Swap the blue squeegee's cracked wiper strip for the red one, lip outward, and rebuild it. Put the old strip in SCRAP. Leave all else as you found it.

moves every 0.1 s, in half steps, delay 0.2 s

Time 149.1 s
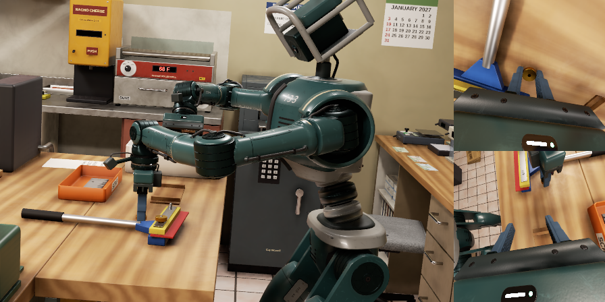C511 R476599734500575434400500500064e506565839 L456630689500600500489500599026e499574628

L500458500500476500500e496474499
L502440500500464500500
L504424499500452500500
L513420497500442500500
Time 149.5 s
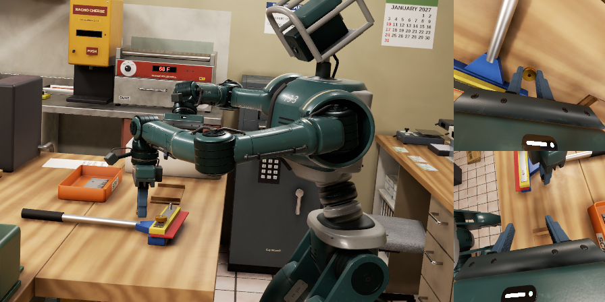C511 R476599734500575434400500500064e506565839 L456625689500600500479500598026e498571628

L537432489498430500500
L559454480498426500500
L566478477500434500500
L561494480500448498500
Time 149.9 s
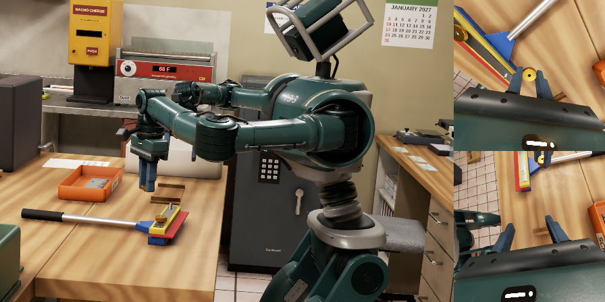C511 R476599734500575434400500500064e506565839 L460609688500600500439500579026e499564625

L546502487500464498500
L528502492500478498500
L513502497500490498500
L504500499500498500500
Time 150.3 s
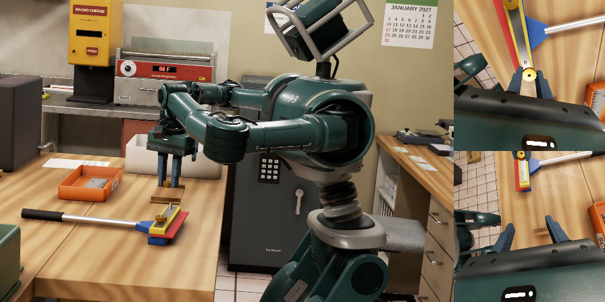C511 R476599734500575434400500500064e506565839 L472606684499600500413500549026e504563617

L500500500
hold
hold
hold
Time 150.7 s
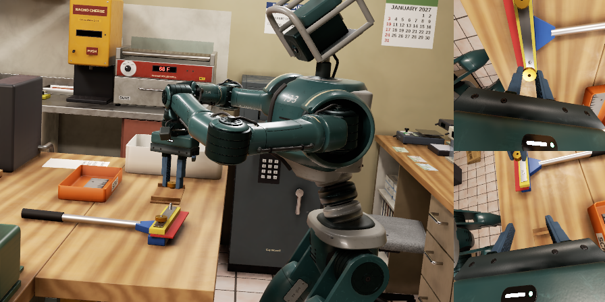C511 R476599734500575434400500500064e506565839 L474606683500600500411500545026e505564616

hold
L500510500
L498520500
L498532498
L498536498500496500500
L500530500500490500500
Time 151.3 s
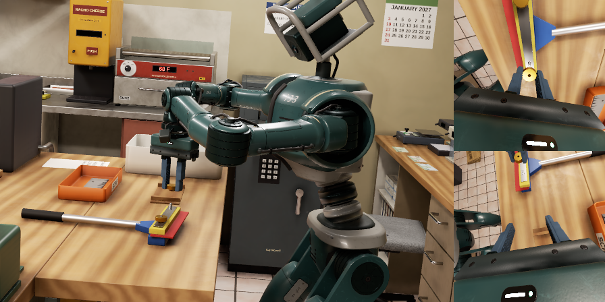C511 R476599734500575434400500500064e506565839 L474608683500600500411500545026e505565616

L500518500500484500500
L500512500500478500500
L500514500500474500500
L500514500500474500500
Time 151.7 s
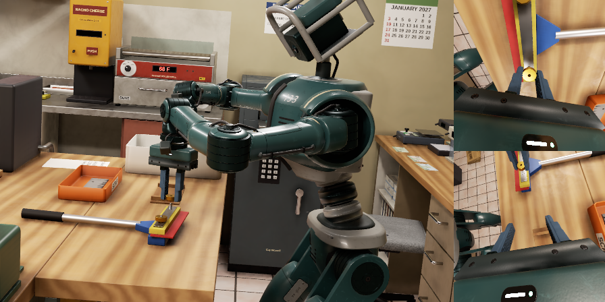C511 R476599734500575434400500500064e506565839 L474614683500600500408500538026e505568616

L500514500500478500500
L500512500500484500500
L500510500500490500500
hold
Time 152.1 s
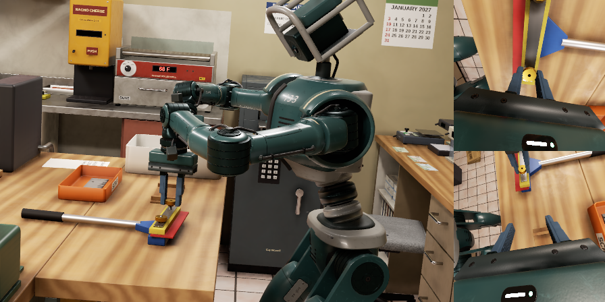C511 R476599734500575434400500500064e506565839 L474617683500600500402500521026e505570616

hold
L500504500500548500500
L500504500500596500500
L500504500500614500500
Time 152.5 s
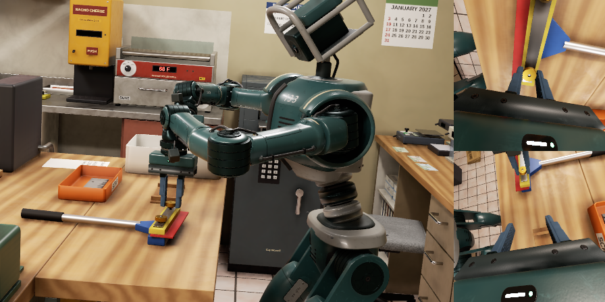C511 R476599734500575434400500500064e506565839 L474618683500600500401500517026e505570616

L500504500500616500500
L500504500500618498500
L500504500500618498500e501488496
L500504500500618500500
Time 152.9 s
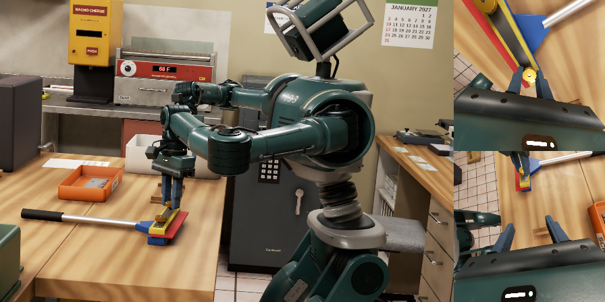C511 R476599734500575434400500500064e506565839 L474618683500600500441500581026e505569616

L500504502500618500500
L500504502500620498500
L500504502500618500500
L500504500500616500500
